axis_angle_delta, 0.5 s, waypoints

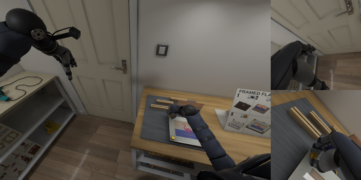R 468 -403 48, 0 0 -100, 97 -25 0, 14, tips 15 32 124, 24 60 125, 7 61 125, -10 43 56, -22 42 51. L 609 142 441, 0 0 -100, -100 0 0, 96, tips 15 12 123, 21 -106 124, 4 -106 125, -13 -107 122, -28 -104 102. Base. Camera 130 -24 687, 72 -21 -66, -28 -96 0

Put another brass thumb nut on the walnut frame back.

right position: 0.1 0.0 0.0; rotation: 0.00 0.00 -1.00 62.9; gripper: 0.0; thumb: 0.2 1.4 -0.4; index: -0.1 -0.6 -0.2; middle: -0.1 -0.9 -0.3; ring: 0.0 0.0 0.0; little: 0.0 0.0 0.0
left position: 0.0 0.0 0.0
base: 0.0 0.0 0.0
